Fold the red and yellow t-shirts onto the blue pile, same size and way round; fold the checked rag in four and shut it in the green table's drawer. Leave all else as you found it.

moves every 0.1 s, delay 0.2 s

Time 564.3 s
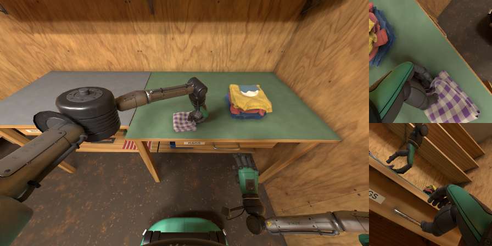C546 R561635316500547588500412547047t515516624i521578625m504578625r487578621l473580609e616571257 L513617365452585522412454488024t515473624i521434625m504434625r487434622l473432609e452547302 E500540

L500501499497500488500
L501500500497501488500
L502500500496501488500
L503500500497500488500
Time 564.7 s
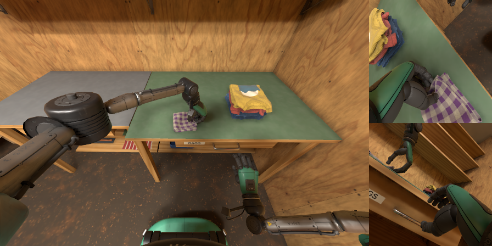C546 R561635316500547588500412547047t515516624i521578625m504578625r487578621l473580609e616571257 L514617365468593518405469490024t515473624i521434625m504434625r487434622l473432609e446550301 E500540

L506501499497500489500
L509500499497500490500
L512501499497500491500
L513500499498500491500
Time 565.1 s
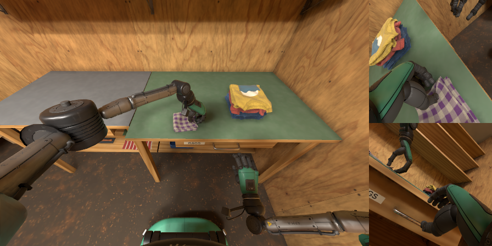C546 R561635316500547588500412547047t515516624i521578625m504578625r487578621l473580609e616571257 L516617365484598514401485492024t515473624i521434625m504434625r487434622l473432609e442554300 E500540

L513500499498500492500
L512496500499501495500
L512493500
L507491500
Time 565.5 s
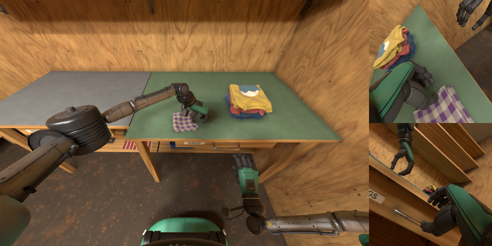C546 R561635316500547588500412547047t515516624i521578625m504578625r487578621l473580609e616571257 L522618364496599511400497492024t515473624i521434625m504434625r487434622l473432609e443557299 E500540

L503490499
L499489500
L498488500
L497487500
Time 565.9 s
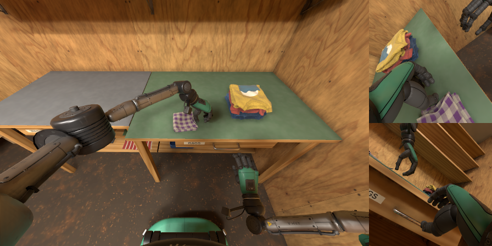C546 R561635316500547588500412547047t515516624i521578625m504578625r487578621l473580609e616571257 L525614364498599510400498493024t515473624i521434625m504434625r487434622l473432609e445556300 E500540

L496487500
L494488500
L493488500
L493489500
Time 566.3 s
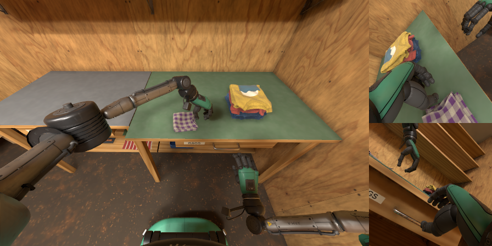C546 R561635316500547588500412547047t515516624i521578625m504578625r487578621l473580609e616571257 L524609364498599511400499493024t515473624i521434625m504434625r487434622l473432609e443554300 E500540

L494492500
L497496499
hold
hold
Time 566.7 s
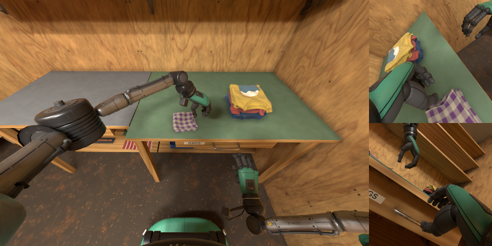C546 R561635316500547588500412547047t515516624i521578625m504578625r487578621l473580609e616571257 L521605364498599511400499493024t515473624i521434625m504434625r487434622l473432609e440553300 E500540

R500501502t500504500i500497500m500497500r500497500l500498500 L496500501499500499500t500501500r500499500l500499500
R500503505t500506500i500495500m500495500r500495500l500496500 L491499501498500499500
R500505508i500495500m500495500 L485500501497500499500
R500506510i500499500m500499500r500496500l500496500 L482500501497500499500
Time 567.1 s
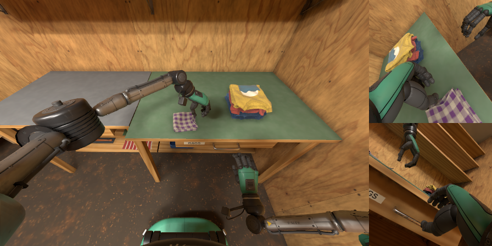C546 R561636317500547588500412547043t515518624i521576625m504576625r487577621l473579609e616571257 L520605364499600510400499493024t515473624i521434625m504434625r487433622l473431609e440553300 E500540

R499507512t501509498i500495499m500498499 L480500502497500498500
R499508513t500501500i500499500m500499500 L479499502497500498500
R500508513t500506499i500496500m500497500 L479500502497500498500e488499498
R500508514t499498501i500501501m500501501 L480500501496500498500
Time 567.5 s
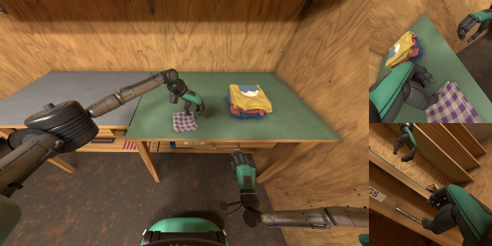C546 R561638321500547588500412547031t516526623i521571625m504573625r487572621l473574609e614572258 L513605365501600506400501493024t515473624i521434625m504434625r487433622l473431609e436554299 E500540

R499508514t500497501i500501500m500500501 L481499502496500499500
R500509514 L481500502497500499500
R500509514t500497500m500499500 L482500501497500498500
R500509515 L482500501496500498500
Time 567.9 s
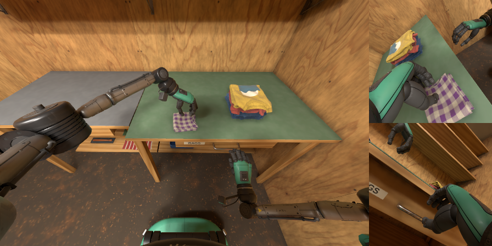C546 R561642327500547588500412547033t515524624i521571625m504572626r487572621l473574609e611575261 L505605365503600501400503493024t515473624i521434625m504434625r487433622l473431609e431554298 E500540

R499509516 L484500501496500498500
R500509516500500500500 L484502502497500499500
R500508516 L485504502497500499500
R501508516 L486507502498500499500
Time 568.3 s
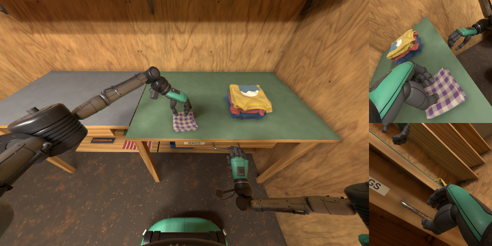C546 R561646334500547588500412547034t515522624i521571625m504571626r487572621l473574609e608577263 L498605366506600496400506493024t515473624i521434625m504434625r487433622l473431609e429555298 E500540

R500508516 L487508501498500499500
R500508515e490504508 L488508500498500499500
R500506512 L491507500498501499500
R500504509 L494505501498500499500
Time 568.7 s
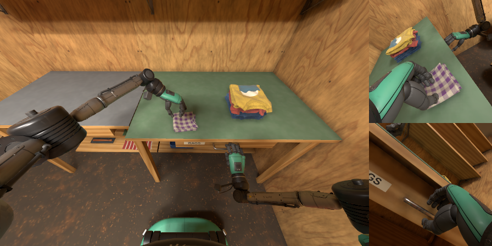C546 R561650340500547588500412547034t515522624i521571625m504571626r487572621l473574609e604580265 L492608366507599493400507493024t515473624i521434625m504434625r487433622l473431609e428556297 E500540

L498503500
R500501501 L499501500500500500500
hold
hold
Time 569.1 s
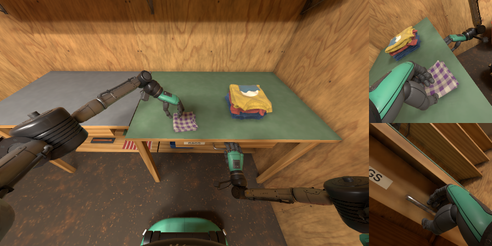C546 R561651344500547588500412547034t515522624i521571625m504571626r487572621l473574609e602581267 L490610366509599491401508493024t515473624i521434625m504434625r487433622l473431609e428557297 E500540

Rt500502500i500498500m500496499r500497500l500498500
Rt500505500i500496500m500494499r500495500l500496500
Ri500496500m500495500l500495500
Rt500504500i500496500m500496500r500495500l500495500
Rt500504500i500496500m500496500r500495500l500495500
